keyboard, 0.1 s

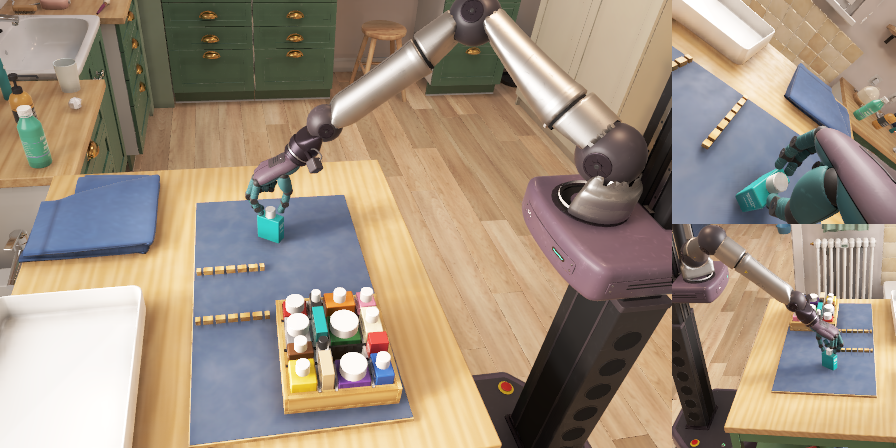R -102 774 1012, 0 100 0, -99 0 -11, 29, tips 15 25 125, 23 69 125, 6 69 125, -10 40 66, -22 39 60. Base. Camera 872, 4 63 78, 100 -6 0

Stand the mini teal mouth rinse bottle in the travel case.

> f2 x27
